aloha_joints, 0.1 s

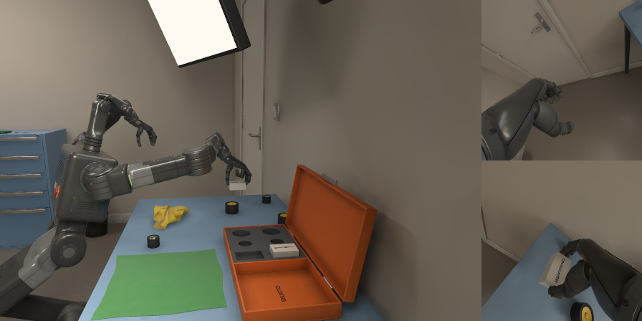R joints 118 23 -93 75 65 -85 76, 695 -131 872, 0 0 -100, 92 -39 0, 71, tips 15 3 124, 23 89 125, 6 90 125, -10 40 60, -21 40 55. L joints 145 81 -83 115 94 -98 35, 430 375 1014, 0 0 -100, -100 0 0, 57, tips 15 -11 124, 21 -83 126, 4 -83 125, -12 -84 122, -27 -85 109. Torso joints 116. Base. Camera -112 -1374 1267, 54 82 -19, 83 -55 0
[2.524, 1.410, -1.446, 2.014, 1.641, -1.708, 0.609, 0.59, 0.015, -0.011, 0.124, 0.021, -0.083, 0.126, 0.004, -0.083, 0.125, -0.012, -0.084, 0.122, -0.027, -0.085, 0.109, 2.065, 0.398, -1.622, 1.310, 1.127, -1.485, 1.320, 0.74, 0.015, 0.003, 0.124, 0.023, 0.089, 0.125, 0.006, 0.090, 0.125, -0.010, 0.040, 0.060, -0.021, 0.040, 0.055, 0.116, 0.000, 0.000, 0.000]

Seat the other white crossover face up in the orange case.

[2.524, 1.408, -1.445, 2.014, 1.641, -1.709, 0.611, 0.60, 0.015, -0.011, 0.124, 0.021, -0.083, 0.126, 0.004, -0.084, 0.125, -0.012, -0.083, 0.122, -0.027, -0.085, 0.109, 2.110, 0.529, -1.610, 1.439, 1.157, -1.519, 1.300, 0.59, 0.015, 0.021, 0.125, 0.023, 0.081, 0.126, 0.006, 0.082, 0.124, -0.010, 0.040, 0.059, -0.020, 0.041, 0.054, 0.116, 0.000, 0.000, 0.001]
